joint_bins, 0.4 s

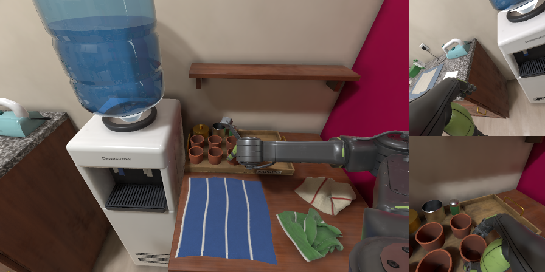R joints 67 71 -85 119 -152 83 -36, 496 -383 69, 51 12 -85, 24 -97 0, 46, tips 15 15 124, 24 77 125, 7 75 125, -10 43 56, -22 42 51. L joints 64 62 -31 125 69 -103 47, 427 284 255, 0 0 -100, -100 0 0, 96, tips 15 12 123, 21 -106 124, 4 -106 125, -13 -107 122, -28 -104 102. Torso joints 373. Base. Head -28 38. Camera 98 -41 555, 69 -37 -62, -47 -88 0

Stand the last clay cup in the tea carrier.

128 128 128 128 128 128 128 128 127 112 130 129 138 130 128 137 130 128 128 128 128 128 128 128 128 128 128 128 128 128 255 128 128 128 128 128 128 128 128 128 128 128 128 128 128 128 128 128 128 128 128 128
